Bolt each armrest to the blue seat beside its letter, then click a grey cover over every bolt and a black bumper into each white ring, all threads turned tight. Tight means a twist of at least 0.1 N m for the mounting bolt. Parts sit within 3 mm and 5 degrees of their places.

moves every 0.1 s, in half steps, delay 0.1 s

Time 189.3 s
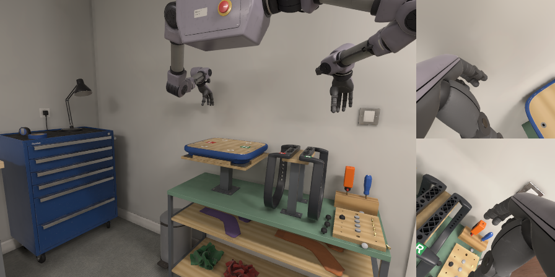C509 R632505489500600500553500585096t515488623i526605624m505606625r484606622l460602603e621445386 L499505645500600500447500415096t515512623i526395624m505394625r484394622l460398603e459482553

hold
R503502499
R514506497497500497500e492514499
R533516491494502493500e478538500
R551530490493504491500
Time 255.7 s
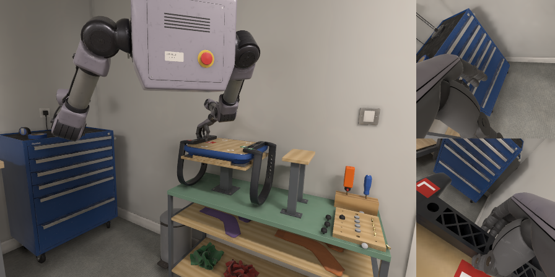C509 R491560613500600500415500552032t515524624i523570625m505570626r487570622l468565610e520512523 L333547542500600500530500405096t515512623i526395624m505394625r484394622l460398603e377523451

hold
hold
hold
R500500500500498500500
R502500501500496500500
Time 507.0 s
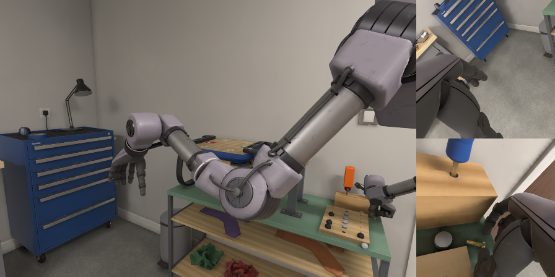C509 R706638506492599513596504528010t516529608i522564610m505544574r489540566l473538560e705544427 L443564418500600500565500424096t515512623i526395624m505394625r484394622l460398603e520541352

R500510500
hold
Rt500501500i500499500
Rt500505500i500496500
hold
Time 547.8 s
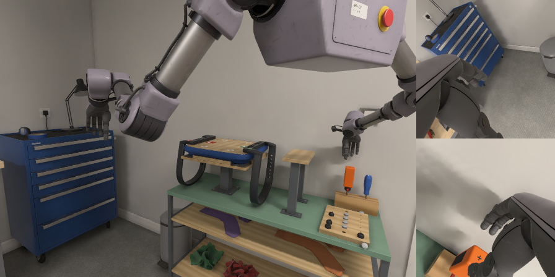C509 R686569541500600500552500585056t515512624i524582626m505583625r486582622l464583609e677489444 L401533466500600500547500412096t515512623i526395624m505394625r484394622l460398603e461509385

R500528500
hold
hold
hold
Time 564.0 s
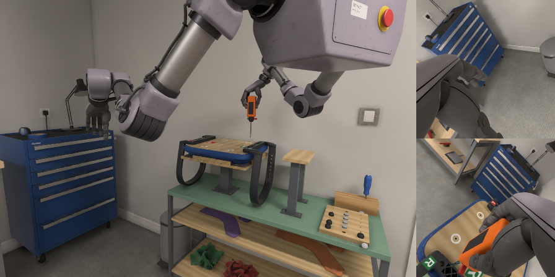C509 R558505553501600499405502532035t518522624i523572626m505572625r487570621l468566609e601499484 L401533466500600500547500412096t515512623i526395624m505394625r484394622l460398603e461509385

R532510557500538500500
R524516548502540501500
R523516545502540501500
R522516543503538499500
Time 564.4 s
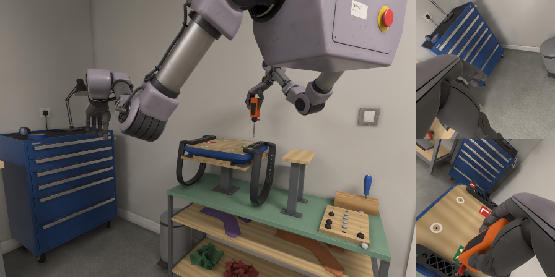C509 R563508564500600498418501557035t519522624i523573626m505571625r487570621l468566609e603498485 L401533466500600500547500412096t515512623i526395624m505394625r484394622l460398603e461509385

R521518540503538499500t505546478
R514526529503532499500
R507536516500522500500
R502528505500512500500
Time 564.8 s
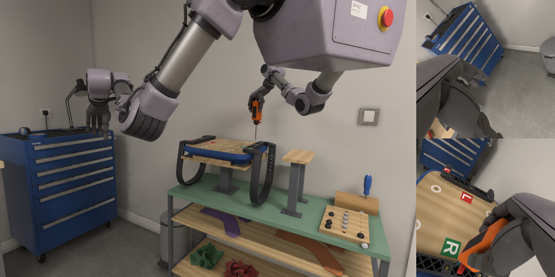C509 R567513570500600498432501574035t521522624i523573626m505571625r487569621l468566609e602499484 L401533466500600500547500412096t515512623i526395624m505394625r484394622l460398603e461509385

R500514500
hold
hold
R499502497503496499500
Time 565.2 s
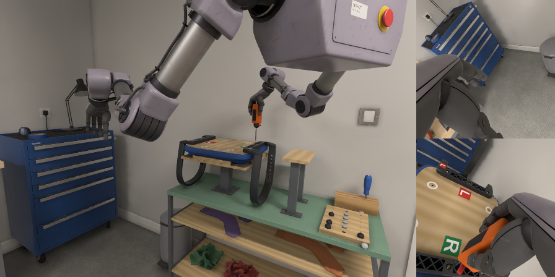C509 R567515570500600498434501575035t521522624i523573626m505571625r487569621l468566609e602500483 L401533466500600500547500412096t515512623i526395624m505394625r484394622l460398603e461509385

R498508495505494498500
R498514493
R500514496503498499500
R500508500
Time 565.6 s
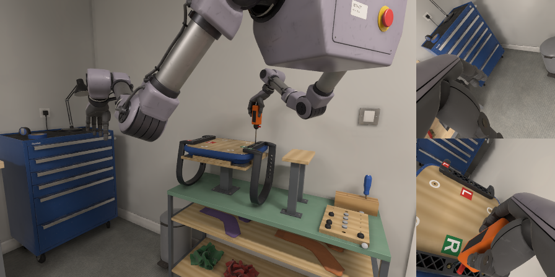C509 R566518569501600501432500573035t521522624i523573626m505571625r487569621l468566609e603502481 L401533466500600500547500412096t515512623i526395624m505394625r484394622l460398603e461509385

hold
hold
Rt505547478r500494499
R500498500
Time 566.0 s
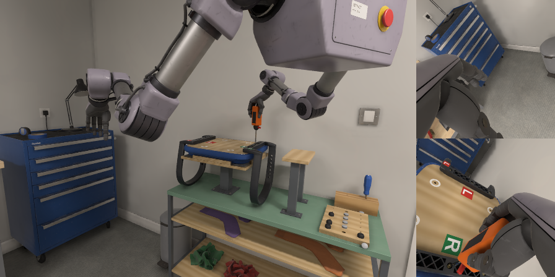C509 R566518569501600501432500573035t522522624i523573626m505571625r487569621l468566609e603502481 L401533466500600500547500412096t515512623i526395624m505394625r484394622l460398603e461509385

R500502500
R500508500
R500512500
R500512500t500546478i497470489r500495499
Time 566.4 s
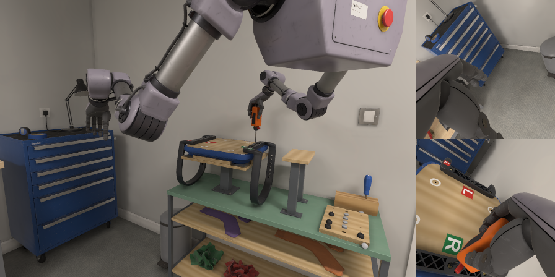C509 R566520569501600501432500573034t525522624i523573626m505570625r487566621l468566609e603503481 L401533466500600500547500412096t515512623i526395624m505394625r484394622l460398603e461509385

R502514501
hold
hold
hold
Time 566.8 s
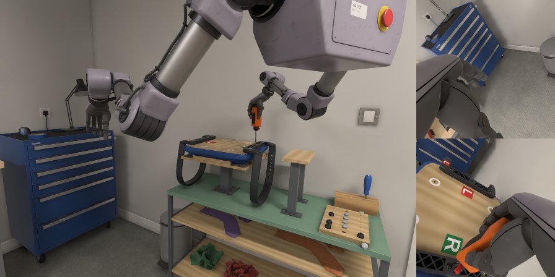C509 R566520569501600502432500573034t525523624i523573626m505570625r488566621l468566609e603503481 L401533466500600500547500412096t515512623i526395624m505394625r484394622l460398603e461509385

R500512496500502500500
Rt499546478
R501512496
hold
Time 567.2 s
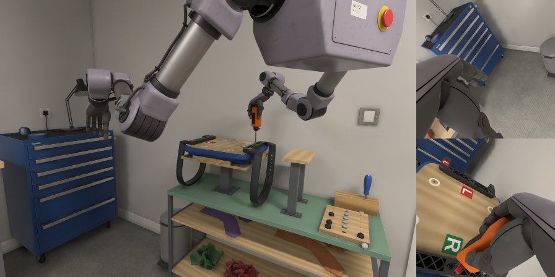C509 R566520569501600502432500574034t524523624i523573626m505570625r488566621l468566609e603503480 L401533466500600500547500412096t515512623i526395624m505394625r484394622l460398603e461509385

Rt498546478r500495498
R501512498
hold
hold
